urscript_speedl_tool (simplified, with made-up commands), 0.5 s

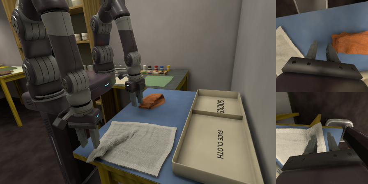R -195 338 440, 0 100 0, -98 0 21, 36. L -34 334 732, 0 100 1, 71 -1 71, 33. Base. Camera 1188, -3 35 94, 100 9 0

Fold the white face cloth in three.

right: speedl(in_tool([0.001, 0.000, 0.000, 0.00, 0.00, 0.00]), a=5)
right: rq_move(158)
left: speedl(in_tool([0.000, -0.213, -0.014, -0.01, 0.00, 1.15]), a=5)
left: rq_move(165)
set_base([0.000, 0.000, 0.000])
